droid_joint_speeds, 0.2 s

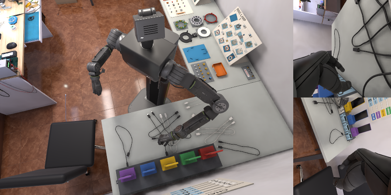R joints -32 31 13 138 49 -63 -60, 338 -253 968, 39 -18 -90, 43 90 0, 15, tips 13 20 104, 13 59 105, 5 36 62, -9 33 55, -18 33 50. L joints -33 64 -12 107 85 -10 -94, 356 345 857, 56 20 -80, -29 96 4, 16, tips 13 -19 104, 13 -59 106, 5 -37 62, -8 -34 55, -18 -32 50. Torso joints 859. Base. Camera 532 347 2103, -30 -23 -93, -58 81 -1

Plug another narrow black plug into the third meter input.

[0.00, 0.00, 0.00, 0.00, 0.00, 0.00, 0.00, 0.81, 0.000, 0.000, 0.000, 0.000, 0.000, 0.000, 0.000, 0.000, 0.000, 0.000, 0.000, 0.000, 0.000, 0.000, 0.000, 0.22, -0.20, 0.15, -0.24, 0.91, -1.09, -1.62, 0.80, 0.000, 0.000, 0.000, 0.000, 0.000, 0.000, 0.000, 0.000, 0.000, 0.000, 0.000, 0.000, 0.000, 0.000, 0.000, -0.001, 0.000, 0.000, 0.00]
